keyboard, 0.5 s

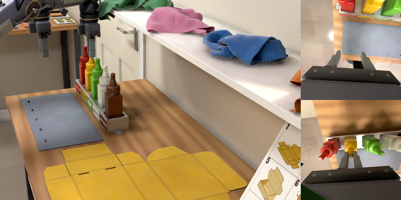R -219 487 1674, 0 100 1, 37 1 -93, 14. L -395 480 1669, 1 100 0, 38 0 -93, 60. Base. Camera 678, 0 37 93, 100 0 0

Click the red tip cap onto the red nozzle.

R> d1 r11 w1 x14 L> d1
